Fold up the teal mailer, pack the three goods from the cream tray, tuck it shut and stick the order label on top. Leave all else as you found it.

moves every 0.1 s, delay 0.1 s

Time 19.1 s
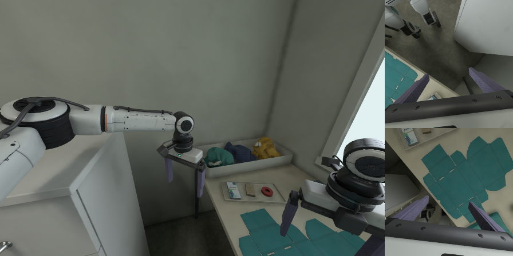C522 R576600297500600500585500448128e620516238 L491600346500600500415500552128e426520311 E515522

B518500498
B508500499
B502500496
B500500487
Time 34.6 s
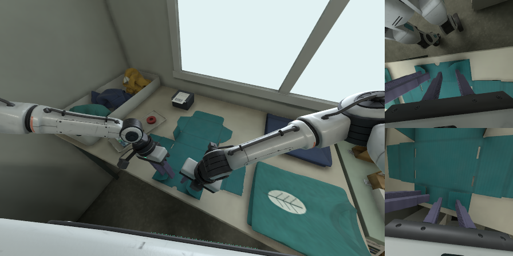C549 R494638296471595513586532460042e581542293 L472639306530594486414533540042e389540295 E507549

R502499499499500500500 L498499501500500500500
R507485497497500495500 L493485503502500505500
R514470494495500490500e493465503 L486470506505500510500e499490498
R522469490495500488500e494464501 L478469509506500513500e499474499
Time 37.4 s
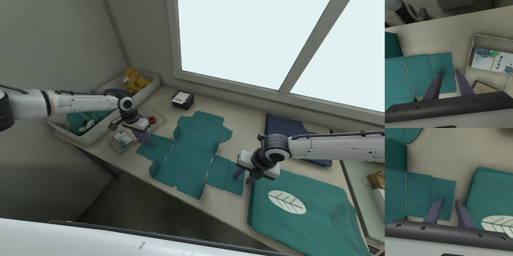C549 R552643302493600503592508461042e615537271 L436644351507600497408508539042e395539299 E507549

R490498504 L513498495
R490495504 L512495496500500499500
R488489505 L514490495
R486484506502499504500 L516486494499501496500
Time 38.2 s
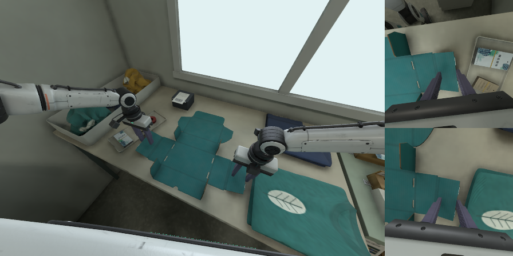C549 R549637303496600501592504461047e612535274 L440636349504600499408505538047e394536299 E507549

R487496507 L514500494e498501499
R493504504 L507508497e498506499
R498512502 L501515500e500508501
R501514501 L499517501e500509499
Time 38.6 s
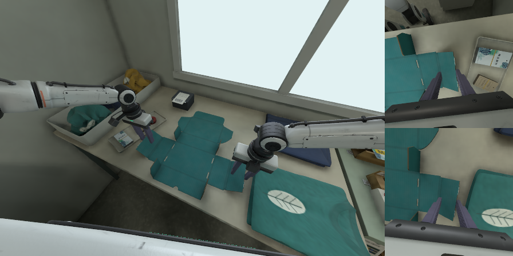C549 R548635304495600502592506460046e612532275 L441634349506600498408506539045e394534299 E507549

R502512500503500506500 L499516501497500495500
R503511500504500507500 L498513501497500493500
R505509498503500508500 L496511502497500493500
R507507497503500507500 L494508503498501493500
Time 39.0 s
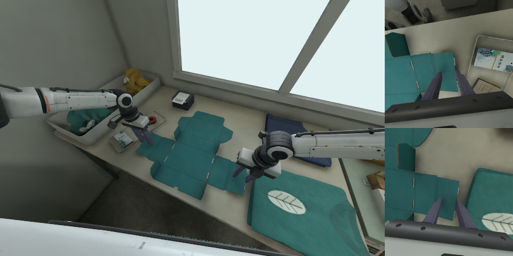C549 R551640302489599505591512461043e616536269 L439640350511599495409512538043e393539298 E507549

R506505497 L494505503499500496500
hold
L499500500500500500500
R501500500
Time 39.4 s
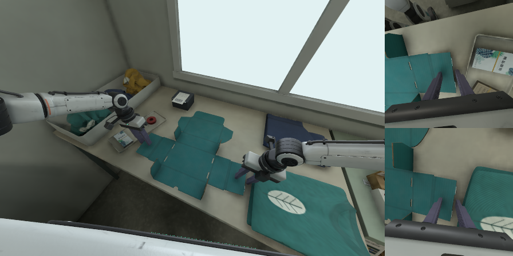C549 R553642301483598508590519461042e620537264 L437642351518598493410519538042e392542297 E507549

R500500500500500501500 L501500500
R496501503501499502500 L504501499499500498500
R492502506502499504500 L508501497498500496500
R493496505503500508500 L508496497496500492500
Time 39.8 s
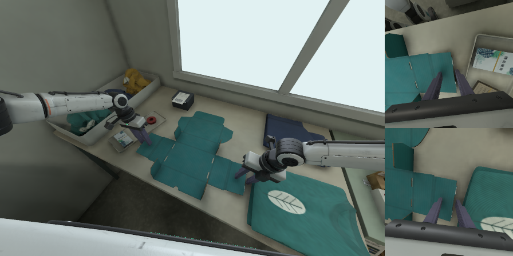C549 R552642302481598508590520462042e620538264 L438642350519598493410520538042e392542297 E507549

R495489503504500512500 L506489498495500489500
R493484503506500514500 L507485497494500486500
R491484503507500515500 L509485496494500485500
R489488504506500515500 L511490495494500485500
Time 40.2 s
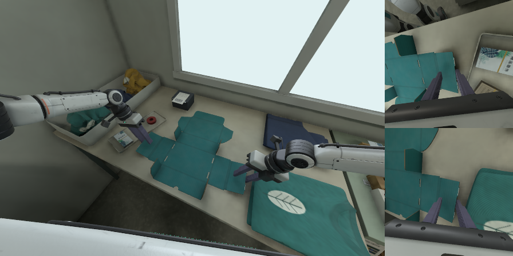C549 R550639303467594514586535464043e625539256 L439638350533594486414535536043e391544296 E507549

R489494505506500514477 L512496495495500486477
R489497505505500511500 L512498496496500489500
R490497505503500508500 L511498496497500492500
R494498503
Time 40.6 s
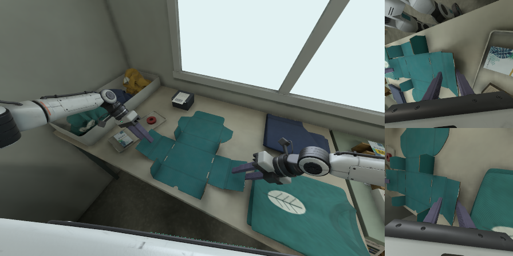C549 R546636305450584521578554467042e629541249 L444635348550584480422554533043e391549295 E507549

R498500501501500502500 L502500499499500499500
hold
R500501500500500500479 L501500499500500500480
hold
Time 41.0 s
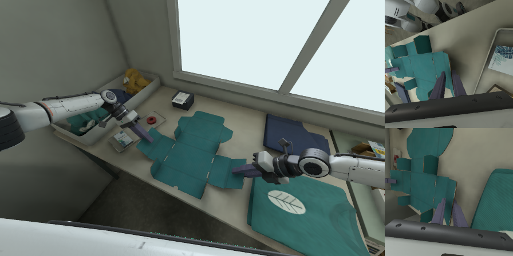C549 R544635306447581522575558468020e629541248 L445635347553582478424557532020e392550295 E507549

hold
L496501502
L496501502500500501500
hold
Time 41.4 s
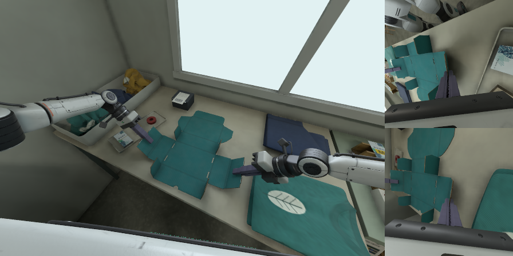C549 R544635306446581523575559469002e629542248 L446635347554581478425558532002e392550295 E507549

hold
hold
R500498500497500493500 L498497502503500507500
R498494502495500488500 L501493503505500512500e495480501
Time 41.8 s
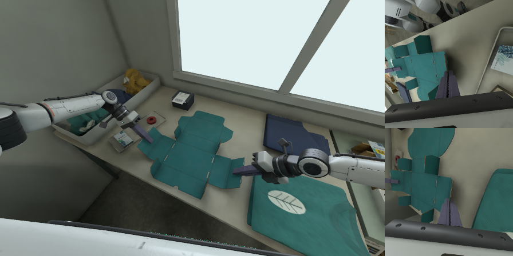C549 R544635306446581523575558468002e629542248 L446635347553582478425558532002e392551295 E507549

R497490503495500488500e489487525 L502489502505500512500e496477501
R496488503495500490500 L503487499504500511500
R493484504495499489500 L505483498505500511500
R489481504495499488500 L509481496505500512500
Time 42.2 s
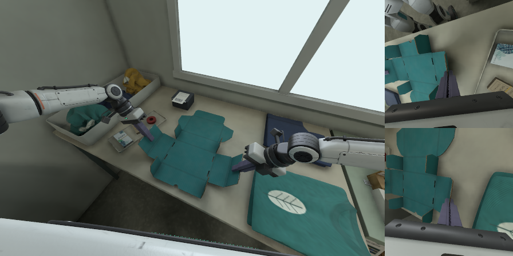C549 R542630307462591516584541464002e625536257 L448630347538591484416541535002e390542296 E507549

R485479505495500488500 L513479495505501512500
R483480506495500488500 L517480493505501512500
R481482507495500488500 L519482492505500512500
R480484508495500488500 L520485492505500512500e517479510
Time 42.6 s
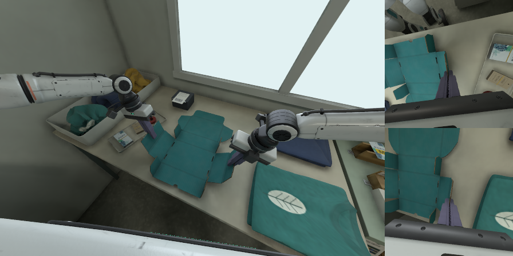C549 R536621310480598509590521462002e614529272 L454621344520598492410521538002e392532297 E507549

R479488509495499489500 L520488492504500511500e522480512
R479491509496499490500 L520490492504500510500
R482494507497500493500 L517493492503500508500
R487496505498500496500 L513496494502500505500
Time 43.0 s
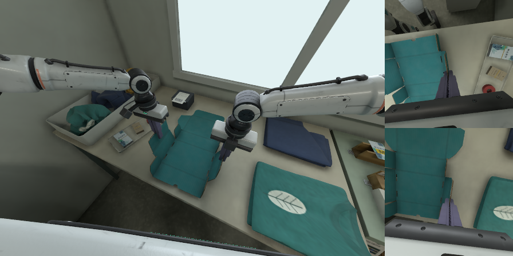C549 R527616313497600501592503461002e597523285 L462616341503600499408503539002e400524301 E507549

R493498503 L508499497
R499500500 L502500499500501499500
R508502497502500504500e515498492 L493502503498500495500
R516505494503500508500 L484505506497500492500
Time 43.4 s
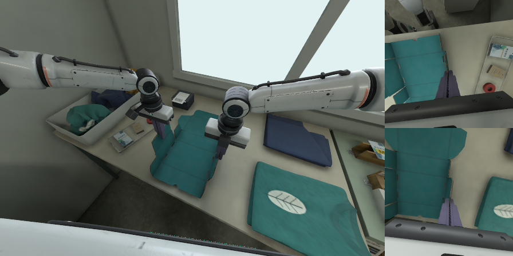C549 R525616314499600500592501461002e591522288 L464616340501600500408501539002e404522303 E507549

R522509491505500513500 L478509509494500487500
R525513490507500517500 L476512510492500483500
R524516490508500521500 L476516509491500480500
R521516491509500520540 L479517508492500480540
